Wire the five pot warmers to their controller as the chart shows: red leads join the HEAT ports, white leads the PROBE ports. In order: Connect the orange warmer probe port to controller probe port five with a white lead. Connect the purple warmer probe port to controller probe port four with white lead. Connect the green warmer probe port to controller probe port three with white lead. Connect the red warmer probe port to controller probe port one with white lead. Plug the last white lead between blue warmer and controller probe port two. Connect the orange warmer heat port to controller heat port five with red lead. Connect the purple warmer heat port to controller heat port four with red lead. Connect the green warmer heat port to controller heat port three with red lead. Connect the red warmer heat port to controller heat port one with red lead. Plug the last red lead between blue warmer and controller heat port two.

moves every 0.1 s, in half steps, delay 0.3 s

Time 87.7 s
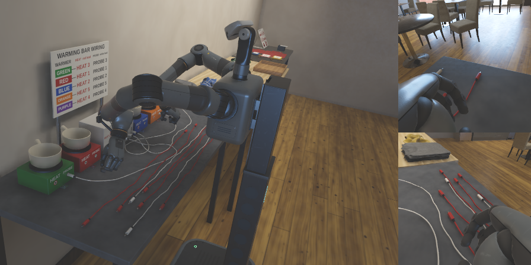C524 R485679673476589539595513528009t517529608i525564609m506544575r487541567e517590705 L431679533458589482448492585009t517471607i526436609m506456575r487460566e469583506

R566510577502534498500 L539514498500468502500
R568508577502534498500 L539514500500470502500
R568510577502534498500 L537516499500470502500
R566512577504534499500 L537518499500468502500
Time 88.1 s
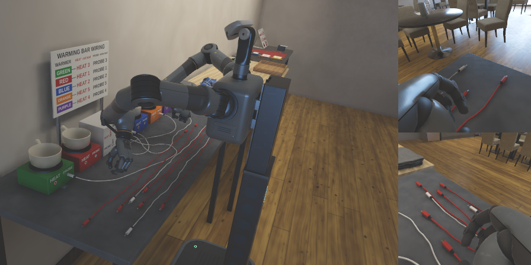C524 R500681691488588546599512502009t517529608i525564609m506544575r487541567e533589715 L440682532462588471429492570009t517471607i526436609m506456575r487460566e468586507

R566512577505534497500 L537518499500468502500
R566516575503534496500 L537518497500468502500
R563522572502532498500 L535518497500470502500
R556526567504530501500 L535518497500470502500
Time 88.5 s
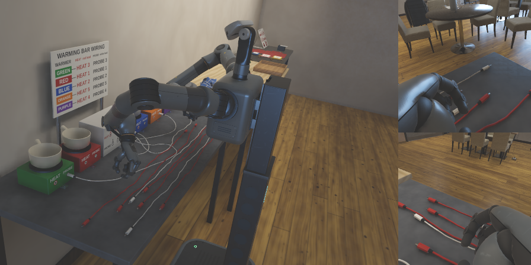C524 R515683708502587549597511477009t517529608i525564609m506544575r487541567e550588720 L448685532468587462415491551009t517471607i526436609m506456575r487460566e468589506

R550526557502526500500 L535520497500470502500
R540524545502516498500 L535520497500472502500
R533522537e508502500 L533518499500476502500
R525518528500502500500 L527514497
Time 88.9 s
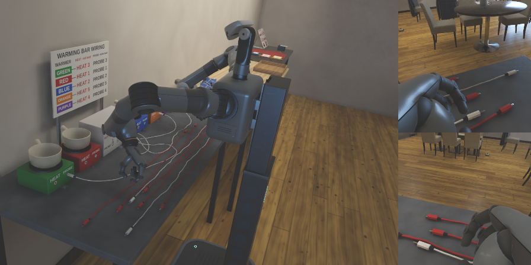C524 R529688723514586549588511454009t517529608i525564609m506544575r487541567e561589721 L457689531476586455405489530009t517471607i526436609m506456575r487460566e468592505

R517512518 L521512496500496500500
R511506508
hold
L500500500
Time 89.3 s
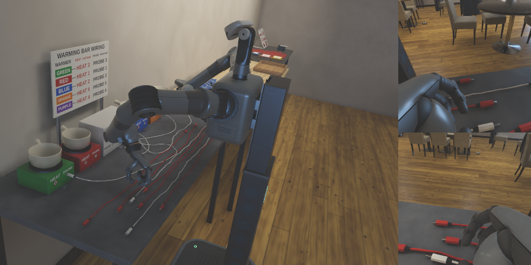C524 R536693730518586548586511449009t517529608i525564609m506544575r487541567e564590721 L463693531481585451402488517009t517471607i526436609m506456575r487460566e469593503

hold
R500500502 L500502498
R502508509500502498500 L498508489
R507516516499506496500 L494518480500498500500
R510524522497510493500 L493530474500494500500
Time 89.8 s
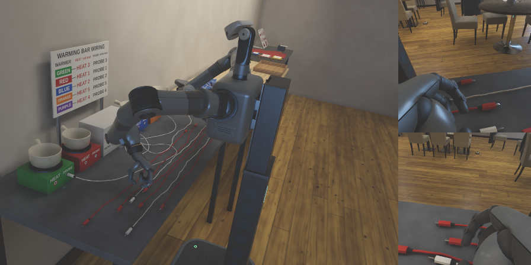C524 R537693731517586548586511450009t517529608i525564609m506544575r487541567e564590721 L464693531482585451402488517009t517471607i526436609m506456575r487460566e469594503

R511530525497510493500 L492538470500494500500
R508530520499506496500 L495540476
R507528514 L497536485e492514509
R504524509 L498528491e492508509
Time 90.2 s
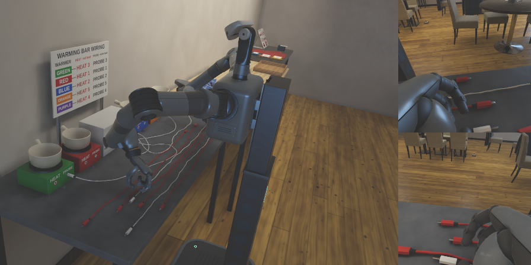C524 R539698736524586546583507444009t517529608i525564609m506544575r487541567e560593722 L463699525483585451402489513009t517471607i526436609m506456575r487460566e469596502

R501516504 L500520498
R498508502 L500512500
R494502501
R489500502 Lr500499502
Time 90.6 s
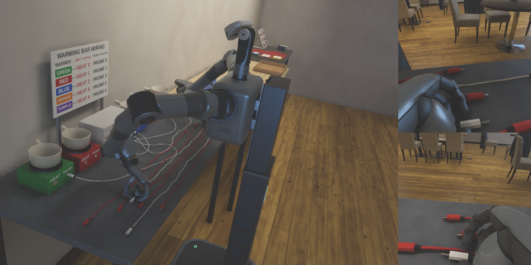C524 R540703738525585545582506443009t517529608i525564609m506544575r487541567e557596722 L463705523484585451402489513009t517471607i526436609m506456575r487460566e468598504

R489500502
R491500502
R491500502 Lr500499502
R494502501
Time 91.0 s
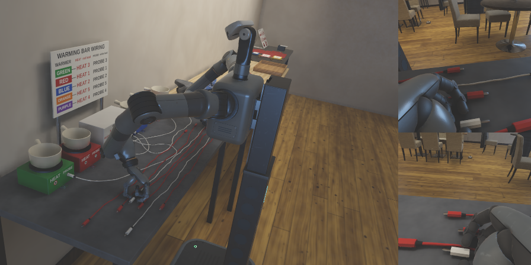C524 R539704738525585546582506443009t517529608i525564609m506544575r487541567e556596722 L463705523484586452401490513009t517471607i526436609m506456575r487460566e468598503

R498506502 Lt500501501
R500510500 Lr500498502
R498512500
hold
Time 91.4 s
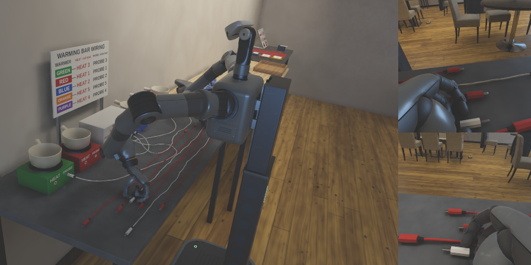C524 R538704739525585546582506443009t517529608i525564609m506544575r487541567e555597722 L463705523484586452401490513009t517471607i526436609m506456575r487460566e468598503

R498510502t500503500i500497500 Lt500498500i500503500r500499502
Rt500505500i499495500 Lt500495500i500506500r500500501
R498508502i499495500
Ri499495500 Li500506500
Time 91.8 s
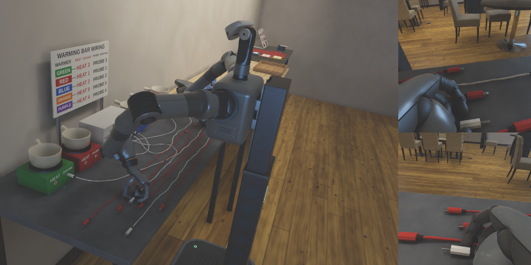C524 R538705739525586545582505443009t517529608i525564609m506544575r487540566e555598722 L463705523484586452401489513009t517472608i526436609m506456575r487460566e468598503

Rt500502500i499495500 Li499506500
Rt500502500i499494500 Lt499498500i499506500
Rt500500499i500498498 Lt500500499i500502498
Rt501504498i500494497m500500498r500500499 Lt500495498i500505497m500500498r500499499
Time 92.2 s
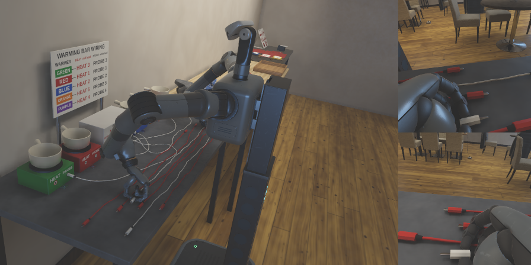C524 R538705738525586544582505443001t517533608i525558609m506544575r487540566e555598722 L463705523484586452401489513002t518468608i525443610m506456575r487460566e468598503

Rt501508496i499492495m500500497r500500497 Lt500492497i499508495m500500497r500500497
Ri499492496m500500497 Lt500491497m500500497
Rm500500497r500500497 Lm500500497r500500497
R495498503m500500497r500500497 L496500499t501491497i499508496m500500497r500500497
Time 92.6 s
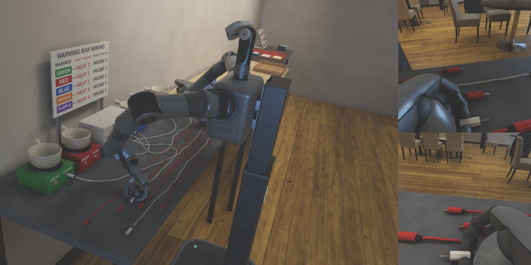C524 R538705738525586544582505443000t517533608i525555609m506544574r487540566e555598722 L463705523484586452401489513000t518468607i525446609m506456574r487460565e468598503

R495488503m500500497 L496490499m500500497
R497482504t502508497m500500497r500500497 L498482502i499508495m500500497r500500497
R500478500t502507497m500500497r500500497 L500478502t502493497i500507496m500500497
R503472496t502505498i500496498m500500497 L504472501t502495498i500505497m500500497r500499497
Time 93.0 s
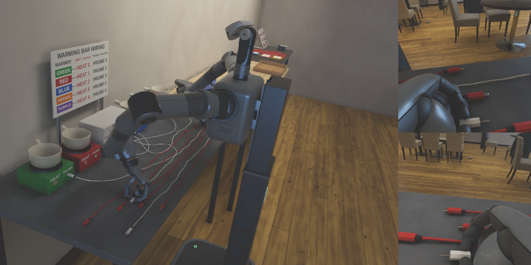C524 R538705738525586545582505444000t516533607i525555609m506544570r487541562e556597722 L463705523484586452402489514000t517467608i525446609m506456570r487460562e469598503

R501468496t501504498r500501498 L504468503
R497466495m500501499 L501466504m500499499r500498499
R497468493r500501499 L501468506t501495498
R497480495 L501480504
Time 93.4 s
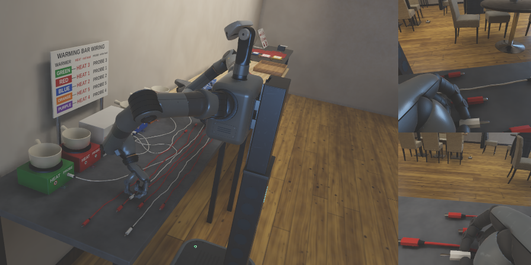C524 R537699738525586545582506444000t517533608i525555609m506544566r487541559e559594722 L463699523483585451402488513000t516467608i525446610m506456566r487459558e470595501

L502494502
R500500500500500498500
hold
R498500498t502506498m500500501r500500501 L500500500t502494498i500506497m500500501r500500501
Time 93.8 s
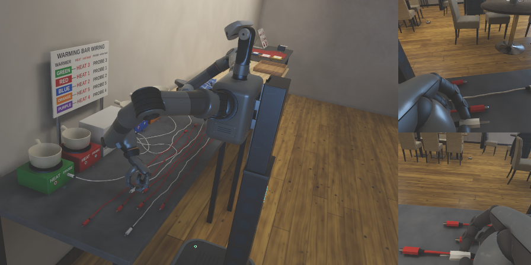C524 R537694737525585546582506444000t516533608i525555609m506545565r487542558e561592722 L463694524483585451402488513000t516467608i525446610m506455566r487458558e472593500

R493494486t502509496i499492495 L495492503t502491496i499509495
R483488472t502512495i499489494m500499500r500501500e490490498 L490486508500502500500t503487494i499512492m500500499r500500499
R474482458500496502500i499489493m500500498r500501499 L488484510500510500500
R466478446497492504500t502512494r500501498 L488486510500520498500m500500498
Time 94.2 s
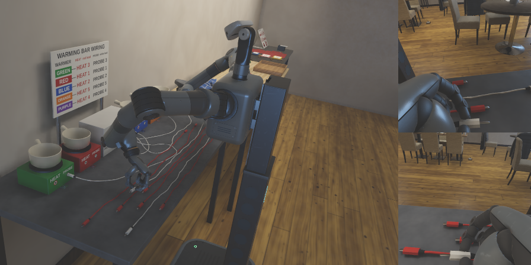C524 R536693737526585546582506444000t517533608i525555609m506545566r487542558e560592722 L463694524483585451402489513000t516467608i525446610m506455566r487458558e472592500

R462474435495484505500 L488486510500524498500r500499499
R456468426494476507500 L487484512500526498500m500500499
R455468421493474507500t503513494i499488492 L487486512500526500500
R452470417493474507500t504516492i499486490 L487488512500524500500
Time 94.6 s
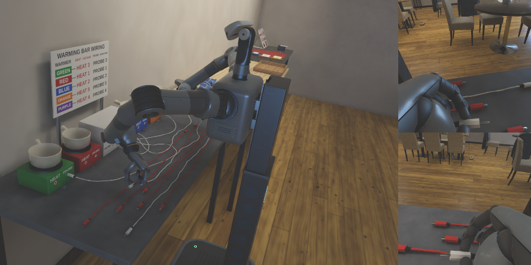C524 R530689727522586546585507447000t516534607i525554609m506545564r486543557e558589721 L460690527479586453403489523000t516467608i524447610m506455565r487458557e471591501

R450478416493474507500t505518491i499484489m500500499 L485488511500524498500e493488513
R448484416492472509500t504515492i499486490e451492492 L483488513500524498500
R450490416492472509500t504515493i499486491r500500499e443494488 L483490513500526500500
R450496416493472507500t504513494i499488492e436500485 L485492511500526500500
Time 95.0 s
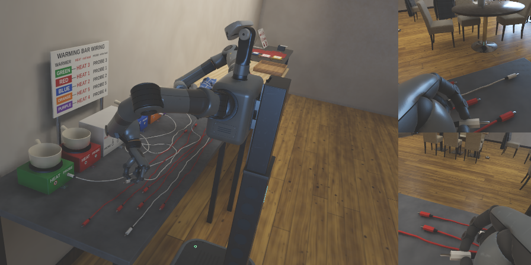C524 R519682709508589544593509465000t516534607i525554609m506545564r486543557e552588720 L457687530471586458409490541000t516467608i524447610m506455564r486457557e470589503

R450502414492472509500t504512494e431506480 L485492511500524498500
R448504414492472509500t504514493i499487491e431506478 L485490513500524498500
R448508414492472509500t504516492i499485489e428510471 L485492513500524498500
R448508416492472509500t505519490i499483487e431510468 L483494513500524500500
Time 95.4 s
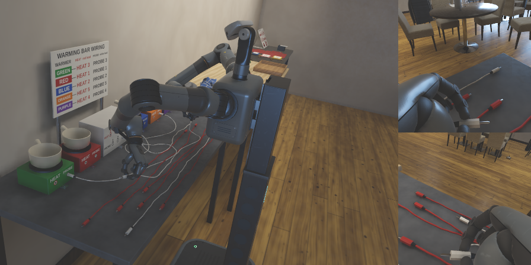C524 R507681691493592540598514485000t516534607i525554609m506545563r486543556e538588717 L453685533464587465419490558000t516467608i524447610m506455564r486457557e468587506

R450506416492472509500t504515492i499486490m500501499e432510462 L483494513500526500500
R450506416492472509500t504514493i499487491e435510458 L483494513500526498500
R448508416492472509500t504513493e438512455 L483494513500524498500
R450508416492472509500t504512494i499488492e443512451 L483494513500524500500
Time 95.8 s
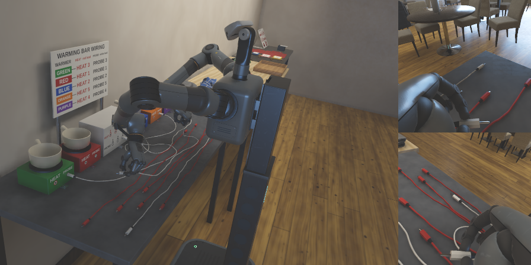C524 R495682672480593531598520506000t516535607i525554609m506545563r486543556e522590709 L449683536459587472431491572000t516467608i524447610m506455564r486457557e468586507

R450506416492472509500t505515493i499485490m500499501 L483496513500524500500
R449506418492472509500t505517491i499483488 L483496513500524498500
R447506418492472509500t505515493i499485490 L483496513500526498500
R448508416490472508500t505517491i499484488 L483498513500526500500
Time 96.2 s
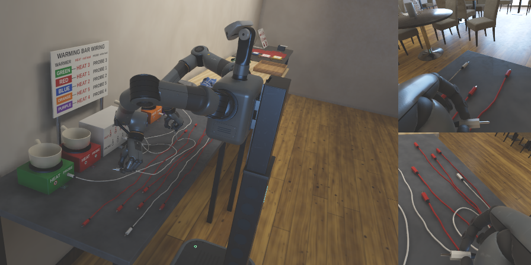C524 R484684653469593521593526525000t516534607i525554609m506546562r486543556e508593698 L445682539456588481446491584000t516467608i524447610m506455564r486457557e467585508

R450508416492472511500t506520489i499482486 L482500511500524500500
R449508418492472511500t506522487i499480484 L482500511500524498500
R447506420492472509500t506524486i498478482 L482502511500524498500
R445508421492472509500 L479502512502526498500
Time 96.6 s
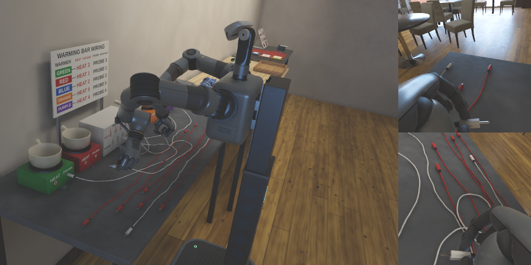C524 R472686634460591507584533542000t516535608i525554609m506545563r486543556e498596685 L441682542454588489463492593000t516467608i524447610m506455564r486457557e467584509

R436514432492472509500t507523486 L479504512502526498500
R431520447492474509500 L482504511500524500500
R431526469494482507500 L482506509500524500500
R433528490497490505500 L480508508500524500500
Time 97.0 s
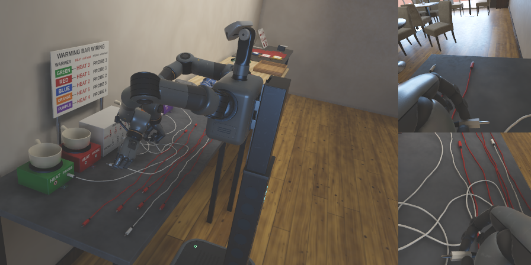C524 R459688615455589493572541557000t514536607i525554609m506545563r486543556e493600672 L436682545454589499481491598000t516467608i524447610m506455564r486457557e468583508

R442526504 L480510508500518500500
R454522513 L482512507500510498500
R469518514 L485512505
R477512512t509520488i498480483 L487508505
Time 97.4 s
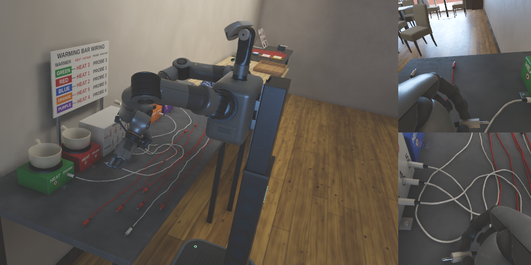C524 R444694609453587485563546563000t513536607i525554609m506545563r486543556e491606665 L432684547455589507499492600000t516467608i524447610m506455564r486457557e468583508

R489506506t509516491i499483487m500501499 L493504505
Rt508512494i499487490m500501498r500501499
Rt507509496i499489492m500501499
Rt507510495
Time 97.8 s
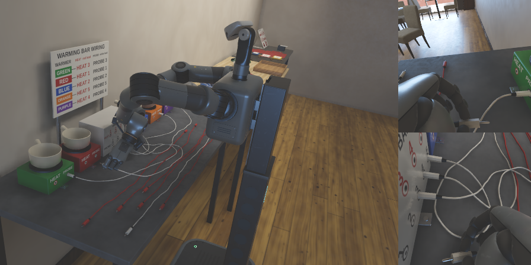C524 R437697611452587485563546563000t513536607i525553609m506545563r486543556e491608663 L428687548456589508502491600000t516467608i524447610m506455564r486457557e467584510

Rm500500501r500500501
hold
hold
R489500506497500493500
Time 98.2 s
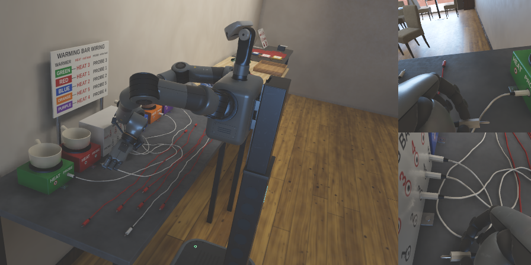C524 R437697611452586485563546563000t516534608i525554609m506546562r486544555e491608663 L429687548456589508502491600000t516467608i524447610m506455564r486457557e467584510

R477500512495500487500
R473500513495500485500
R473500513495502487500
R476500509
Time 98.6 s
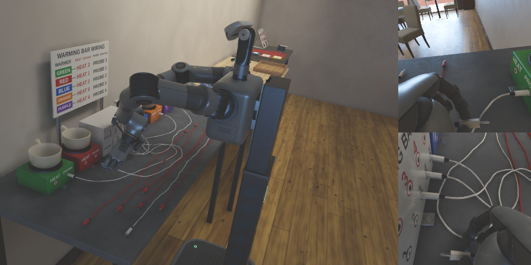C524 R436697612455588483564545562000t516534608i525553609m506546563r486544556e491610663 L429686548456589509502491600000t516467608i524447610m506455564r486457557e467584510

R484500507500500498500
R493500503
hold
R500500500
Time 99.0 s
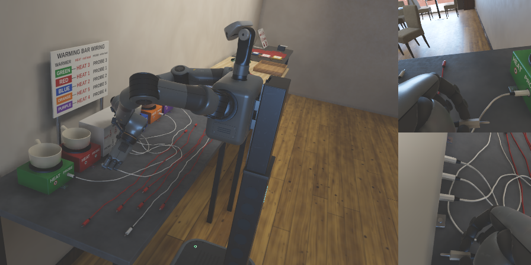C524 R430698614462591481568541561000t516534608i525553609m506546563r486544556e490612660 L428687548456589508502491600000t516467608i524447610m506455564r486457557e467584510

hold
hold
R498500502500494502500
R493500503499488504500
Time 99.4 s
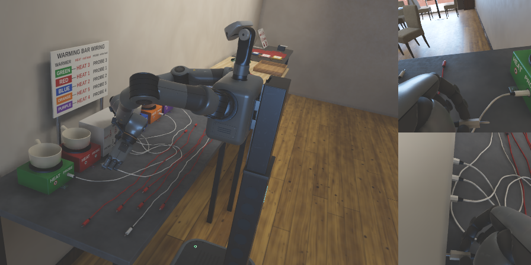C524 R430698615462591481568541561000t517534608i525554609m506546563r486544556e490612660 L429687548456589508502491600000t516467608i524447610m506455564r486457557e467584510

R493500503
R495500503500498500500
R495500503
R493500503
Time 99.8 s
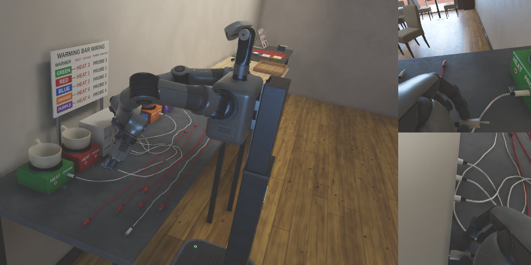C524 R429698615462590479564542564000t517534608i525554609m506546563r486544556e490612661 L429687548456589508502491600000t516467608i524447610m506455564r486457557e467584510

R493500503
R493498503
Rt505513494i499488491m500499501r500499500 Lt505487494i499512492
Rt505516492i499486489
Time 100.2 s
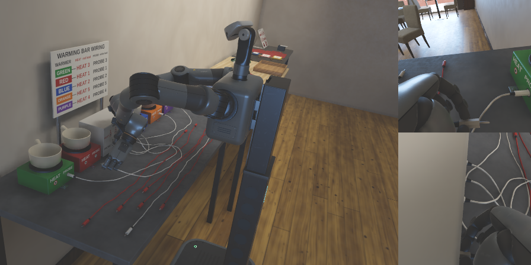C524 R428698615462590479564542564000t516534608i525554609m506546563r486544556e490612660 L429687548456589508502491600000t516467608i524447610m506455564r486457557e467584510

Rt505518491i499484488
Rt506520489i499482486
Rt506519490i499483487
R495500503t506521488i498481485
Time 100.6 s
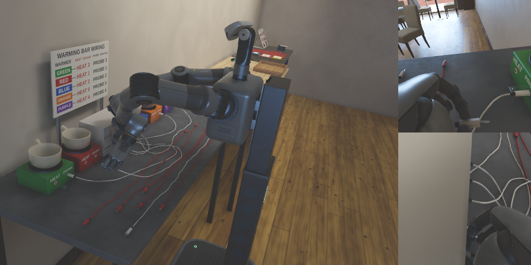C524 R427698615462590479564542564000t516534608i525554609m506545563r486543556e490612660 L429687548456589508502491600000t516467608i524447610m506455564r486457557e467584510

R491500502i499480484
R487500503t507520489i499481485
R483500505t507522487i498479483
R487500503t508524486i499478482 L498500500500502500500
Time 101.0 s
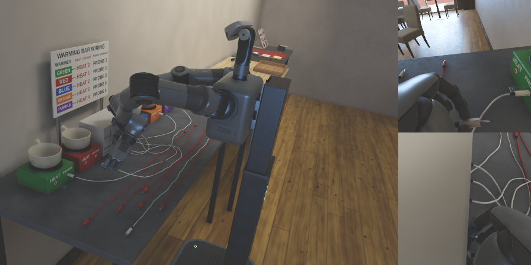C524 R427698616462590479564542564000t516535607i525554609m506545564r486543556e490612659 L429686548456589508502491600000t516467608i524447610m506455564r486457557e467584510

hold
Rt508523486 L500502500500500500500
Le497494505
L498502502
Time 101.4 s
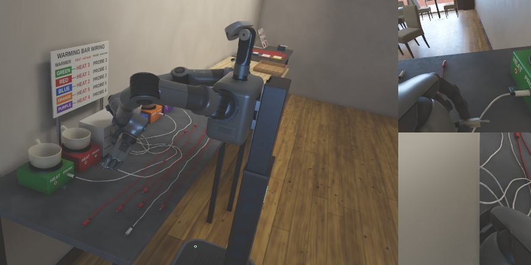C524 R425698616462590479564542564000t515535607i525554609m506545564r486543556e490613658 L429686548456589509502491600000t516467608i524447610m506455564r486457557e467584509

hold
hold
R487498503
R483498505
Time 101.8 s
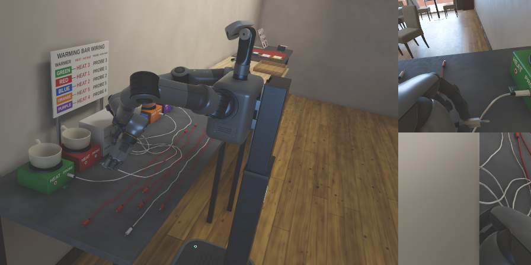C524 R425698616462590479564542564000t515535607i525554609m506545564r486543556e490613658 L429686548456589509502491600000t516467608i524447610m506455564r486457557e466583510

R480498506
R476498509
hold
R482498507t506522486i498478482
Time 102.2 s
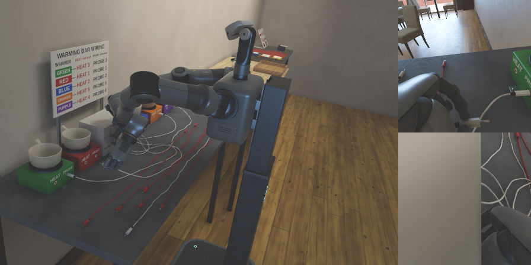C524 R424697616462590479564542564000t515536607i525554609m506545564r486543556e490613657 L429686548456589509502491600000t516467608i524447610m506455564r486457557e466583510

hold
hold
R496498501
R504498501t507516491i499482487
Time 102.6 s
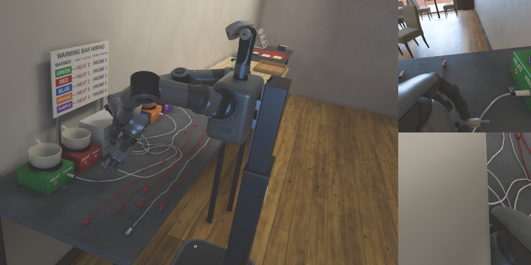C524 R424698616462590479564542564000t513537607i525555610m506545564r486543556e490613656 L429686548456589509502491600000t516467608i524447610m506455564r486457557e467583510

R506498499t502506497i499493496
Rt500499500i500501500
Rt500499500
Rt500499500i500502500
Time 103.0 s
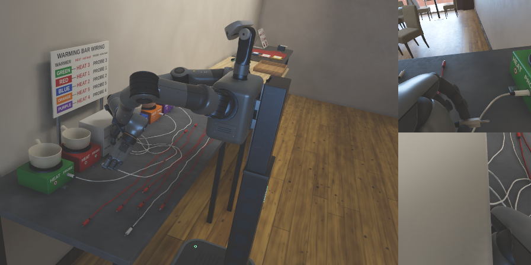C524 R424698617462590479564542564000t513537607i525554610m506545564r486543556e490613658 L428687548456589509502491600000t516467608i524447610m506455564r486457557e466583510

Rt500498500i500502500
Rt500496499i500504499
Ri500504499
Rt500499500m500500501r500500501
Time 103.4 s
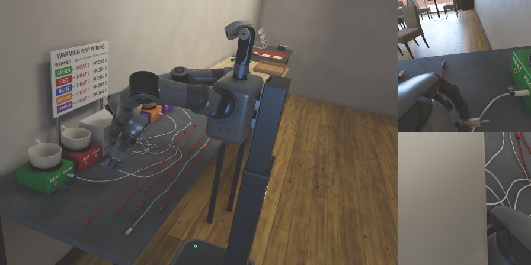C524 R424697616462590479564542564000t513534607i525557610m506545564r486543556e490613658 L429687548456589509502491600000t516467608i524447610m506455564r486457557e466583510

Rt502501501m500499505r500499505
R502500500t504501501m500498507
R509500496502500502500m500499507r500499505
R520500492501502504500m500500506r500499505
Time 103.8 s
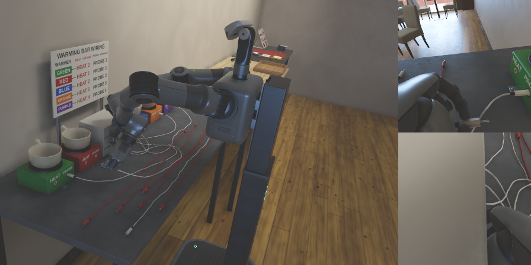C524 R424697616462590479564542564005t513532606i525561609m506545564r486543557e490613658 L429687548456589509502491600000t516467608i524447610m506455564r486457557e466583510

R533500488503504507500t501500500m500501504r500499505
R542500486504504509500t501497500i500503500
R540498484502504509500t501496500
R533498486503504507500m500500501
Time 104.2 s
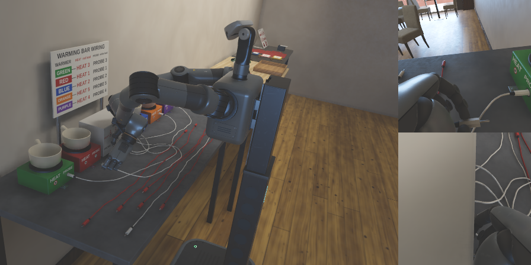C524 R427698615460589480564543564003t516532607i525561609m506543573r487541564e490611660 L429687548456589509502491600000t516467608i524447610m506455564r486457557e466583510

R529500490503502505500i500501500
R520500492501502504500
R511500496
hold
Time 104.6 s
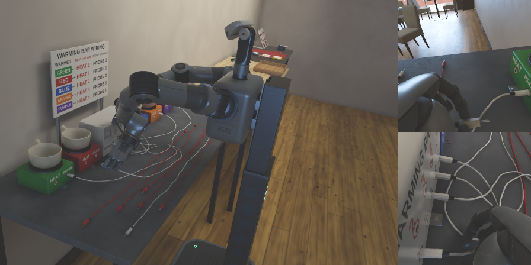C524 R435697612454587484563545563008t517529607i525564609m506544575r487541566e491608663 L429687548456589509502491600000t516467608i524447610m506455564r486457557e466583510

hold
hold
R508484502 L501496504
R515470507 L501492506
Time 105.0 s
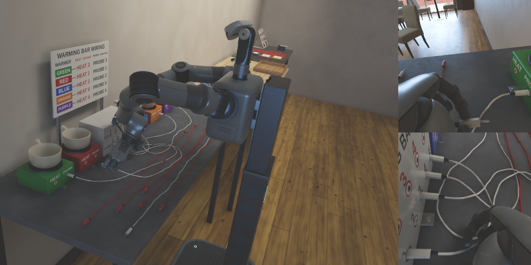C524 R437697612452586484562546563009t517529607i525564609m506544575r487541566e491608664 L429687548456589509502491600000t516467608i524447610m506455564r486457557e466583510

R525458517502504500500 L502490511
R538454524502508498500 L503488513
R550454535503518495500 L503488515
R563458543506526493500 L503490517
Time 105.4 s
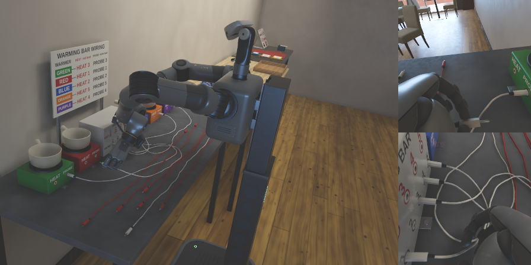C524 R440692613452586485563546563009t517529607i525564609m506544575r487541566e491603667 L429685549456589509502491600000t516467608i524447610m506455564r486457557e466583511

R572466549508530491500 L504494521
R575472554510534490500 L505496524
R576478556510534490500 L505498526
R578484557508534489500e526478544 L504502529
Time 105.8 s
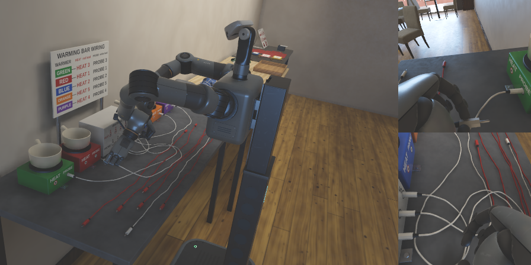C524 R454682623454589497575541553009t517528607i525564609m506544575r487541566e495596677 L429683553456589509502491600000t516467608i524447610m506455564r486457557e465582513

R578490559508534489500e528484544 L506508532
R578496559510534490500 L506512532
R578502557508534489500 L505516534
R578508557508534489500 L505518534
